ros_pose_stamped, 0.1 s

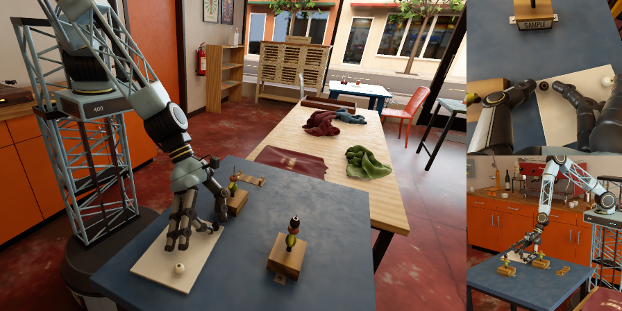R 803 -129 36, 60 -2 -80, 0 -100 3, 30, tips 0 -28 176, 30 125 157, 0 26 178, -30 122 159. Camera 1098 -504 472, -49 74 -46, 82 57 6
pose: {position: {x: 0.8033, y: -0.1286, z: 0.0356}, orientation: {x: 0.949, y: 0.003, z: 0.315, w: 0.013}}
gripper: {position: 0.0300}
thumb: {thumb_x: 0.0000, thumb_y: -0.0275, thumb_z: 0.1761}
index: {index_x: 0.0303, index_y: 0.1248, index_z: 0.1566}
middle: {middle_x: 0.0000, middle_y: 0.0258, middle_z: 0.1780}
ring: {ring_x: -0.0303, ring_y: 0.1222, ring_z: 0.1592}

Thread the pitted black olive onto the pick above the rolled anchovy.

pose: {position: {x: 0.8035, y: -0.1276, z: 0.0315}, orientation: {x: 0.949, y: 0.003, z: 0.316, w: 0.013}}
gripper: {position: 0.0301}
thumb: {thumb_x: 0.0000, thumb_y: -0.0274, thumb_z: 0.1761}
index: {index_x: 0.0303, index_y: 0.1248, index_z: 0.1570}
middle: {middle_x: 0.0000, middle_y: 0.0261, middle_z: 0.1779}
ring: {ring_x: -0.0303, ring_y: 0.1255, ring_z: 0.1560}
